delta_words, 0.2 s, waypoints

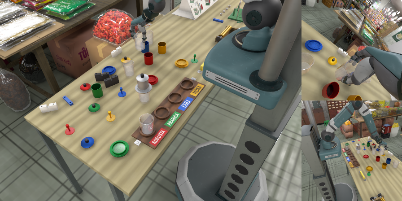R -91 630 1078, -2 100 2, -74 -2 67, 49, tips 15 12 124, 24 76 125, 6 77 125. Base. Camera 775, -3 71 70, 100 5 0

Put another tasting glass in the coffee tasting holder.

R right 21 down 2 near 55 ccw 3 close 15t501513499i499492499m500494499 B500500500
